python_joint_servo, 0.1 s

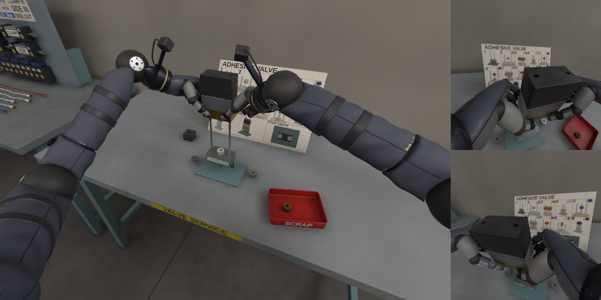R joints 87 7 -75 78 -128 58 -82, 646 163 242, 7 70 -71, 99 -12 -1, 26, tips 15 19 124, 16 73 126, 7 45 63, -10 43 56, -22 41 51. L joints 63 41 -30 79 85 -75 30, 653 215 243, -9 -70 -71, -99 12 1, 26, tips 15 -17 125, 15 -72 126, 6 -45 62, -10 -43 56, -22 -42 50. Torso joints 613. Base. Head 16 39. Camera 135 25 536, 75 21 -63, 28 -96 0
right.servo_j([1.513, 0.131, -1.304, 1.365, -2.237, 1.006, -1.433])
right.gripper.move(0.026)
right.move_thumb(0.015, 0.019, 0.124)
right.move_index(0.016, 0.073, 0.126)
right.move_middle(0.007, 0.045, 0.063)
right.move_ring(-0.010, 0.043, 0.056)
right.move_little(-0.022, 0.041, 0.051)
left.servo_j([1.101, 0.715, -0.522, 1.371, 1.484, -1.304, 0.527])
left.gripper.move(0.026)
left.move_thumb(0.015, -0.017, 0.125)
left.move_index(0.015, -0.072, 0.126)
left.move_middle(0.006, -0.045, 0.062)
left.move_ring(-0.010, -0.043, 0.056)
left.move_little(-0.022, -0.042, 0.050)
torso.move(0.613)
base.move(0.000, 0.000, 0.000)
head.move(0.281, 0.680)

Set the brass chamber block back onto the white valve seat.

right.servo_j([1.506, 0.140, -1.306, 1.382, -2.245, 1.004, -1.424])
right.gripper.move(0.011)
right.move_thumb(0.019, 0.046, 0.117)
right.move_index(0.019, 0.045, 0.117)
right.move_ring(-0.010, 0.042, 0.056)
right.move_little(-0.021, 0.041, 0.051)
left.servo_j([1.090, 0.720, -0.519, 1.380, 1.485, -1.299, 0.527])
left.gripper.move(0.011)
left.move_thumb(0.019, -0.046, 0.117)
left.move_index(0.019, -0.043, 0.117)
left.move_little(-0.022, -0.042, 0.051)
